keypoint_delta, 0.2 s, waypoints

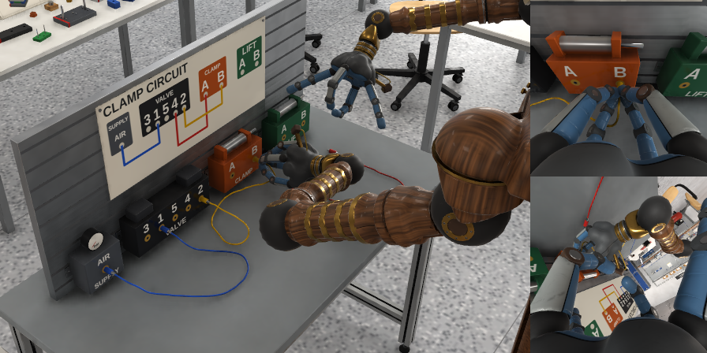R 183 1048 1657, -48 61 -63, -36 -79 -49, 23, tips 0 -22 163, 146 0 157, 0 21 162, -146 0 158. L 5 1216 1658, -76 33 56, 23 -67 71, 3, tips 0 9 179, 6 -3 177, -2 -13 179, -13 3 179. Base. Camera 1286, 0 61 79, 100 0 0

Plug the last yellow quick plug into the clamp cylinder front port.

R486503501524509496526505485t500500500i499500501m500500500r500500500 L505500498499503498501497504t500507500i506503499m502501496r501497496
